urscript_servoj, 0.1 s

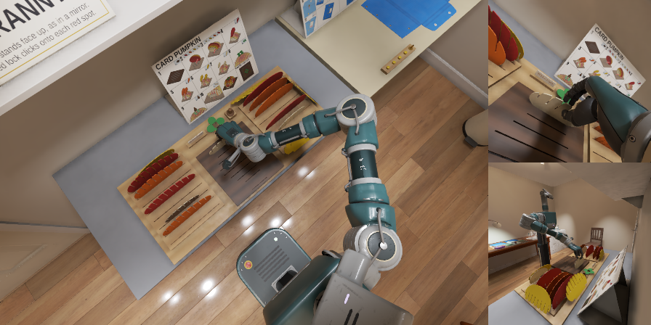R joints 86 47 -119 104 17 -49 96, 605 -155 111, 23 -1 -97, 97 4 23, 14, tips 15 32 125, 24 61 125, 6 61 125, -10 41 64, -21 39 58. Torso joints 765. Base. Camera 271 44 1082, 20 -19 -96, -65 -76 1
servoj([1.5076, 0.8193, -2.0731, 1.8175, 0.3003, -0.8558, 1.6809])
rq_move(217)
set_thumb([0.015, 0.032, 0.125])
set_index([0.024, 0.061, 0.125])
set_middle([0.006, 0.061, 0.125])
set_ring([-0.010, 0.041, 0.064])
set_little([-0.021, 0.039, 0.058])
set_torso([0.765])
set_base([0.000, 0.000, 0.0000])

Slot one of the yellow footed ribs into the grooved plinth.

servoj([1.6132, 0.8364, -2.1047, 1.8744, 0.3856, -0.8715, 1.6473])
rq_move(218)
set_index([0.024, 0.062, 0.125])
set_ring([-0.010, 0.041, 0.065])
set_little([-0.021, 0.039, 0.060])
set_torso([0.760])
